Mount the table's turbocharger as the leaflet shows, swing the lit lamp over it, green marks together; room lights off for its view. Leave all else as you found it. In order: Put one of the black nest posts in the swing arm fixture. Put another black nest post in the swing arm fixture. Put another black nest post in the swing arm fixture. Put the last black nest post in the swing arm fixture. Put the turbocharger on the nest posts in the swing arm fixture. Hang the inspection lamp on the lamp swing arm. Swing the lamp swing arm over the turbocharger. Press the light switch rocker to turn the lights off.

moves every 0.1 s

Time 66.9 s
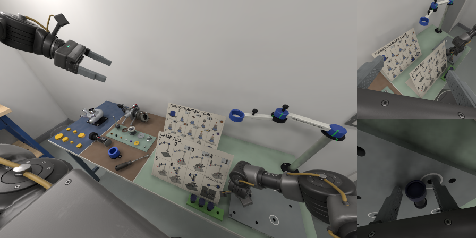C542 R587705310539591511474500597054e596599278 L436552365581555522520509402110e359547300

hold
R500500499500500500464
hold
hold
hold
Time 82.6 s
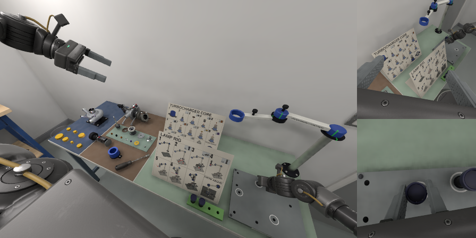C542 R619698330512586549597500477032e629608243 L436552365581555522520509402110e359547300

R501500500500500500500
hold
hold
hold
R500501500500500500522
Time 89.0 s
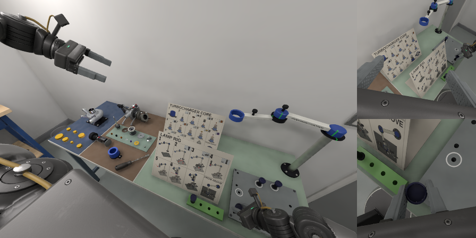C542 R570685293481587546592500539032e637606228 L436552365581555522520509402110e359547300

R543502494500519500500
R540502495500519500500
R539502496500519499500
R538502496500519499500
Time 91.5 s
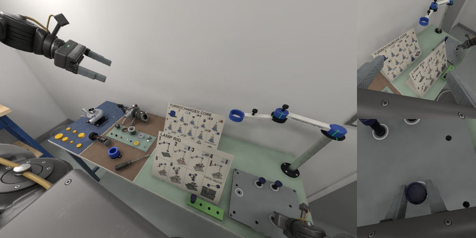C542 R619697287520587546592500460032e642605209 L436552365580555522520509402110e359547300

R500506500
R499504499
hold
R500503499500500500500
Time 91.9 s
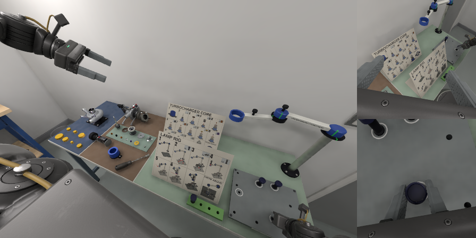C542 R619698287520586546592500460032e642606209 L436552365581555522520509402110e359547300

hold
hold
R500500500500500500500
hold
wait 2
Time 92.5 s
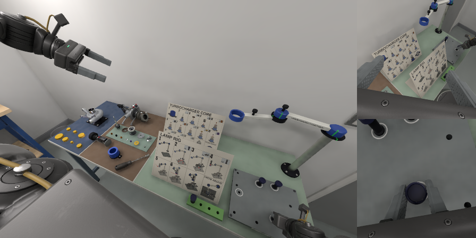C542 R619698287520586546592500460032e641606209 L436551365581555522520509402110e359547300

hold
R500500500500500500522
hold
hold
hold
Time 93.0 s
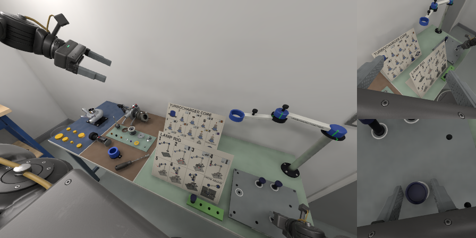C542 R619698287520586546592500460054e641606209 L436552365581555522520509402110e359547300

hold
hold
R500495499
R498485496
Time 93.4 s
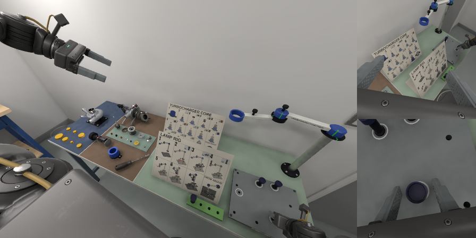C542 R619696287520586546592500460054e642606208 L436552365581555522520509402110e359547300

R492477495500498500500
R481473497500495500500
R466476501500491500500
R453487506499486500500
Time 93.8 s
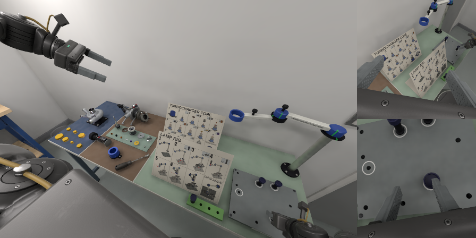C542 R610687286516586548595500467054e643602208 L436551365581555522520509402110e359547300

R446496510500484500500
R443499511500483500500
R443499510500483500500e486513529
R443499510500483500500e484513532
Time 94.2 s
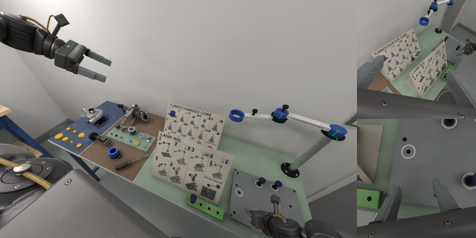C542 R587686290504586550600500492054e638608219 L436552365580555522520509402110e359547300

R443499509500483500500e482514532
R443498509500483500500e480513533
R444498510501483500500e478511534
R443499510500483500500
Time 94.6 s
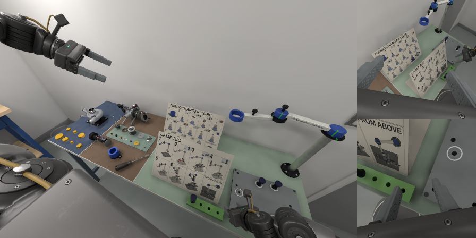C542 R559685295490586550598499520054e629614234 L436552365580555522520509402110e359547300

R444499509500483501500
R444498508500483501500
R446498508500483500500
R447498508500484500500
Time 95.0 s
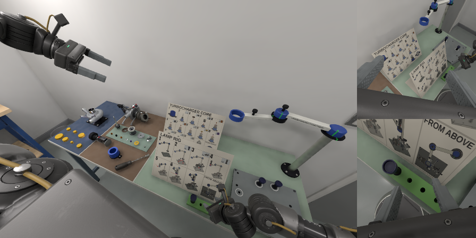C542 R535684299478586546590500544054e617617248 L436552365580555522520509402110e359547300

R454499507500486500500
R467499505500490500500
R481499503500494500500
R492499500
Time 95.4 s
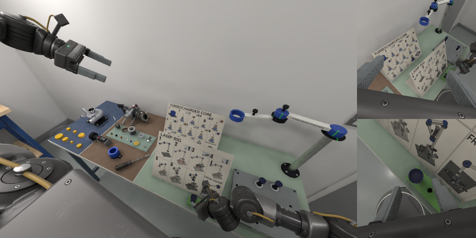C542 R523684300472586543583500556054e607619257 L436552365581555522520509402110e359547300

hold
hold
hold
R497510505
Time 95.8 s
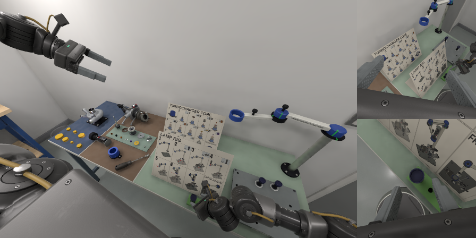C542 R522684301472586543583500556054e606619258 L436551365580555522520509402110e359547300

R493519510
R491525512
R492525512
R493522511
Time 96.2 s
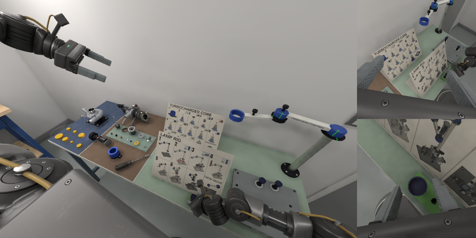C542 R518695306472586542583500555054e601623257 L436552365580555522520509402110e359547300

R496515508
R498508503
hold
hold
R500500500500500500464
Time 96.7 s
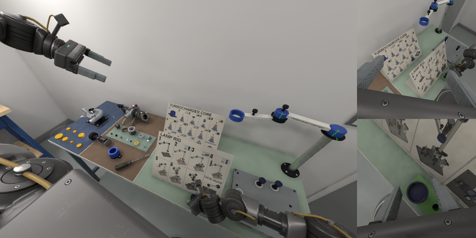C542 R518698307472586543583500555054e599624257 L436552365581555522520509402110e359547300

hold
hold
hold
hold
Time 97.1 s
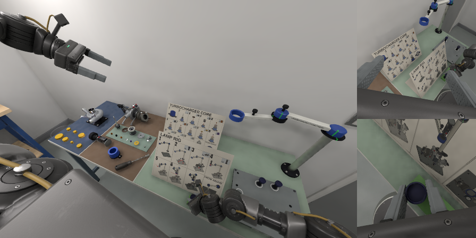C542 R517698307472586542583500555033e599624257 L436552365581555522520509402110e359547300

hold
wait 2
R500490500
R502481499
R509479497
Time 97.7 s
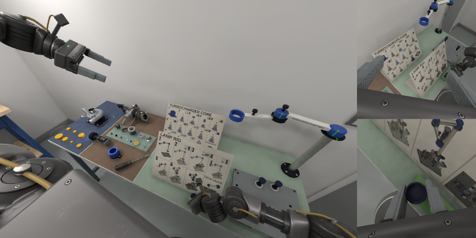C542 R518693307472586543583500556032e600623258 L436552365581555522520509402110e359547300

R519484494
R534488490
R546491485
R552492484
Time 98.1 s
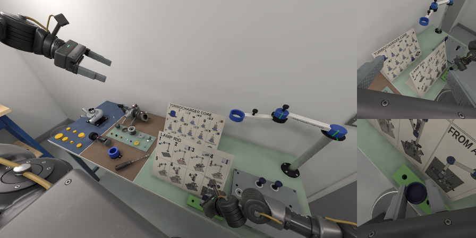C542 R534688302472586543583500555032e612618253 L436552365581555522520509402110e359547300

R554492484
R554493489500503501500
R554494496500507500500
R552497505500512500500e524484478
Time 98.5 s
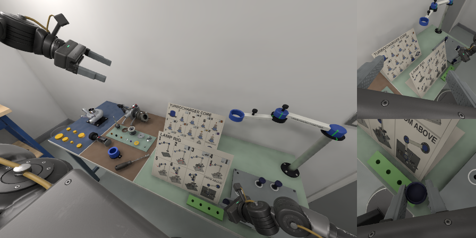C542 R557685299475586544587500549032e629610239 L436551365581555522520509402110e359547300

R548499515500516500500
R541501522500518500500
R534502525499519500500
R530503525499519499500
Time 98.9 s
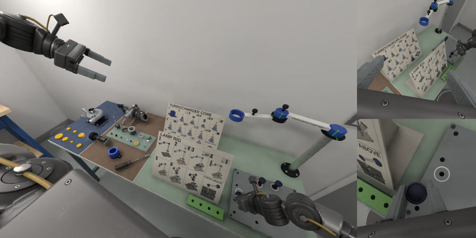C542 R574686308487586549597501524032e633607236 L436551365580555522520509402110e359547300

R528503525500519499500
R525505524500518499500
R523508521499516499500
R515513514500511500500
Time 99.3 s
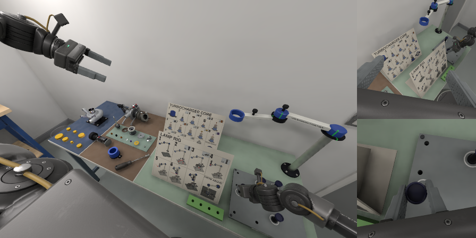C542 R584688317499587550600500502032e630608240 L436551365580555522520509402110e359547300

R506516505
R501511500
hold
hold
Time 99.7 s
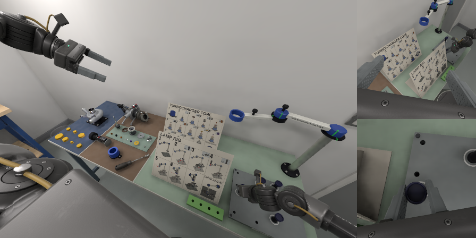C542 R585692318501587550600500498032e629610240 L436551365580555522520509402110e359547300

hold
hold
R501502501
R501504501
R501505500
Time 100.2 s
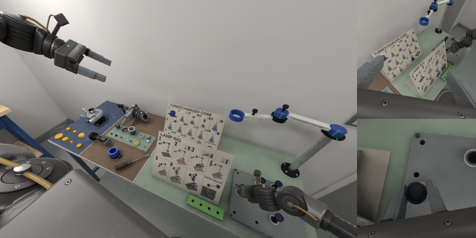C542 R586694319501587550600500498032e628610240 L436551365581555522520509402110e359547300

R500506499
R500506500
R500506500
R500505500
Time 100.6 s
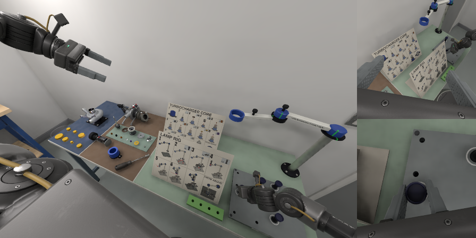C542 R586696319501587550600500498032e627612240 L436551365581555522520509402110e359547300

R500505499
R500505499
R500505500
hold
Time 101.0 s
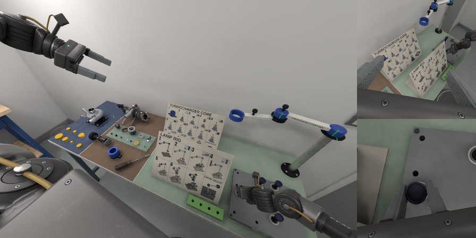C542 R586698319501586550600500498032e627613240 L436551365581555522520509402110e359547300

hold
hold
R500502499499500500522
hold
hold
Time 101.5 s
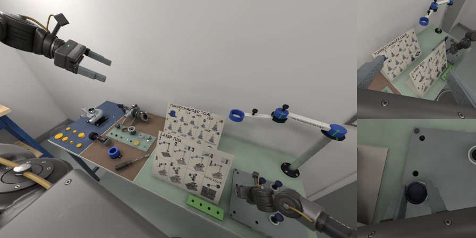C542 R586698319501587550600500498033e627613240 L436551365581555522520509402110e359547300

hold
hold
hold
R500497500
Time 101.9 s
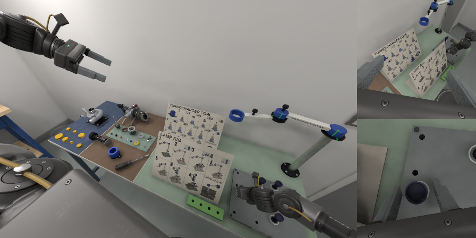C542 R586698318501587550600500498054e627613240 L436551365581555522520509402110e359547300

R500487497
R501476494
R500466492
R498458491500500500540
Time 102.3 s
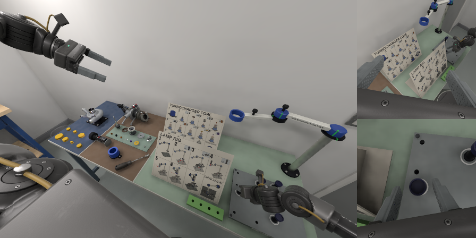C542 R585687316501587550600500498054e630609239 L436551365581555522520509402110e359547300

R497452489500500500540e513475504
R496449489500500500540e511472509
R495448489500500500533e509470512
R495448489e506467516
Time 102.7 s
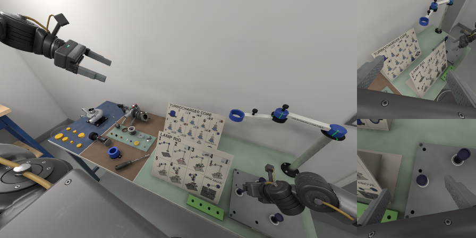C542 R583665311501586551600500498100e635598241 L436552365581555522520509402110e359547300

R496451489e504460520
R496455490e502452523
R497465492e500453521
R498477494e499463515 Le499500501
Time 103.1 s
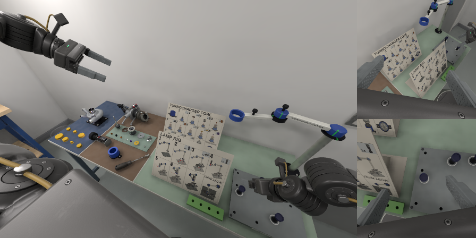C542 R582649307501586551600500498100e638579249 L436551365581555522520509402110e359547300

R499489497
R500497499499500500500
hold
hold
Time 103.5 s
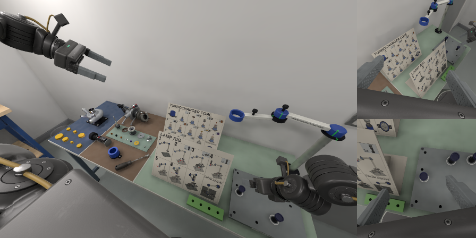C542 R582646307501587550600500498100e638575251 L436551365581555522520509402110e359547300

hold
R496499502501501501500
R488498507503501504500
R479496512506502509500
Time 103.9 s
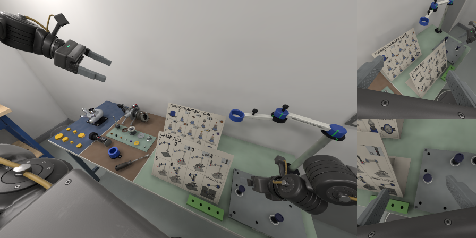C542 R578646309498585553600505497100e637576251 L436552365581555522520509402110e359547300

R471493518509504514500
R466488523512506518500
R464481529514509522500
R469474532516513524500
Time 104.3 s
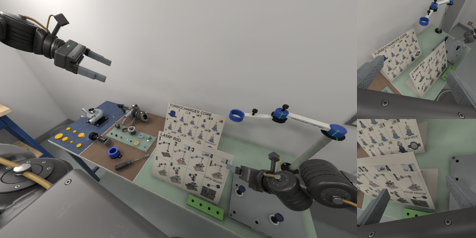C542 R564640319483572568594533489100e636586249 L436551365580555522520509402110e359547300

R477467534517517526500
R491463535517521527500e492541481
R509463533516525527500e491544477
R526467527514528527500e489544474
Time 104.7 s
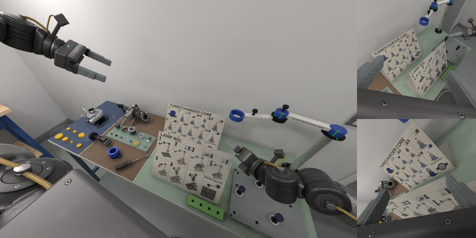C542 R563625334486547587567569474100e633601243 L436552365581555522520509402110e359547300

R542473519511531526500e488542472
R555482511509533524500e487540470
R562493502506533523500e486537470
R565502493503532521500e486533471
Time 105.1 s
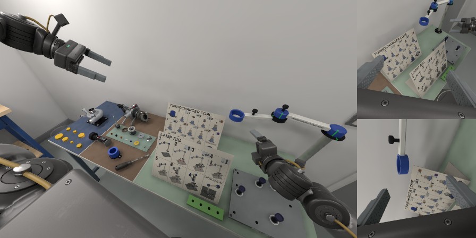C542 R585620337514538592523589460100e628617231 L436552365581555522520509402110e359547300

R563509486501530519500e486528473
R556514481500526517500e488522476
R547516480499522514500e492516480
R538515481499518511500e495510485
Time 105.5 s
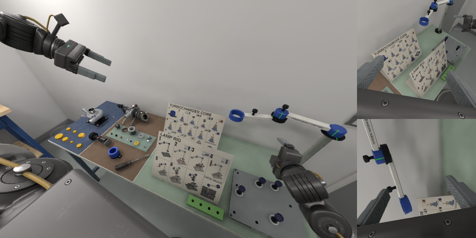C542 R605625330533544584490590457100e622628221 L436551365581555522520509402110e359547300

R528511486499513507500e497505490
R517506492499507504500e500501495
R508502497500503501500e502499498
Re503498500
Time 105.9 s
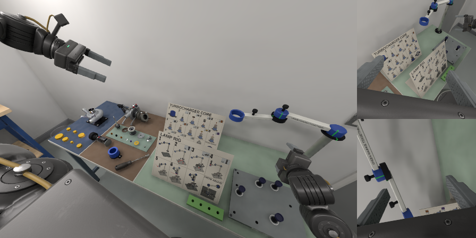C542 R613628326540547579478588459100e621630217 L436551365581555522520509402110e359547300

hold
hold
R500500499
L502502501
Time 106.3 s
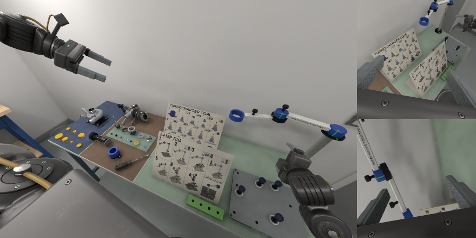C542 R613628326540547579478588459100e621629218 L436552365581555522520509402110e359547300

L505506503499501500500
L510513506497501499500
L517520510496502499500e507513519
L524526512495503500500e512517528
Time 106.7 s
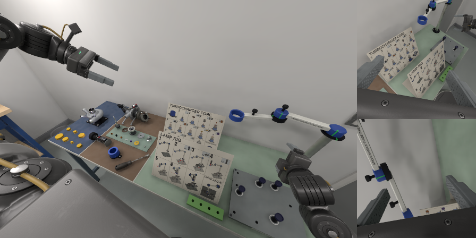C542 R613628326540547579478588459100e622629218 L442558368582555517518504402110e361551305

L532531514494504500500e516517532
L540537513493505501500e521518536
L549540510493506503500e526518540
L555542506493507505500e532514541
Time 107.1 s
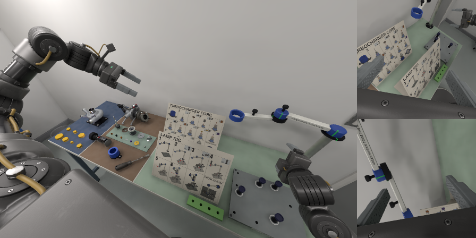C542 R613629326540547579478588459100e622629218 L461575373581559504510494401110e370558320

L561542502494509507500e540510544
L564543497496510509500e545507545
L565543492498511511500e550502543
R501500500 L563542487500511514500e556496539
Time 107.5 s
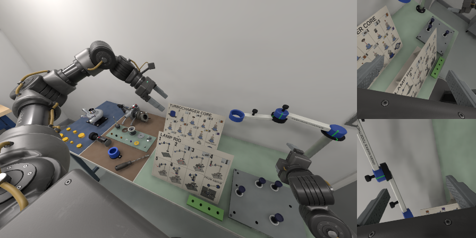C542 R613629326540547579478588459100e622629217 L488594371571570488495488401110e389561339

L559540484503511516500e560491536
L552537484505511517500e562484530
L543535484508511518500e561479524
L535531487510511518500e560476518
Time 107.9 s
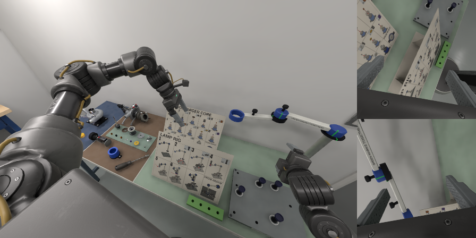C542 R613629326540547579478588459100e622629218 L509610364548587485481494402110e415555353

L527527491512510518500e559473512
L519522496514508517500e553472506
L513518500514508516500e549473502
L508513503514507514500e543476499
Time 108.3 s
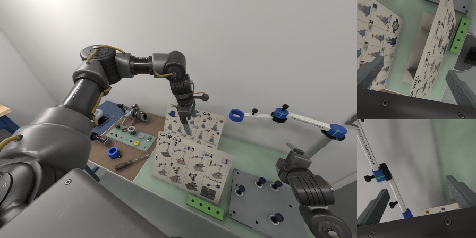C542 R613628326540547579478588459100e621629218 L517619363523597499468506405110e438544356

L505508506513505512500e536479497
L502505507511504510500e530482495
L500503507509503508500e524485495
L500501506507502506500e516489496
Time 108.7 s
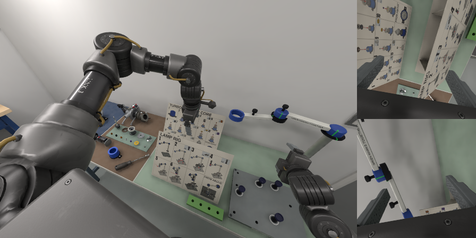C542 R613629326540547579478588459100e622629218 L518621366510599513461516409110e452536354

L500499504504502503500e509495498
Le503498499
hold
hold
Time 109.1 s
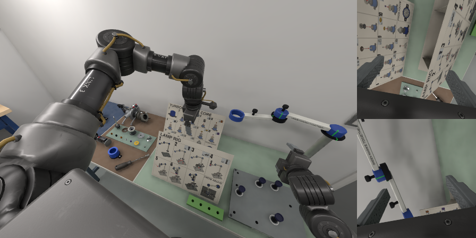C542 R613628326540547579478588459100e622629218 L518621367509598515460517410110e454534354

hold
hold
B495500506
B487500516
B478499527
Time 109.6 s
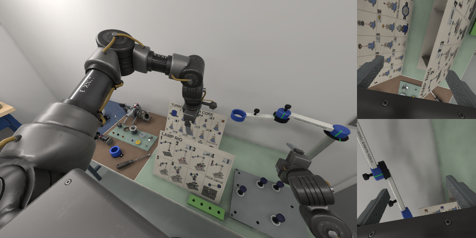C542 R612629326540547579478588458100e620629217 L518621367508599515460517410110e452534352

R495497498 L495498497 B469499538
B461498547
R497497498500500500500 L496498497 B454498556
L498499498 B448497564
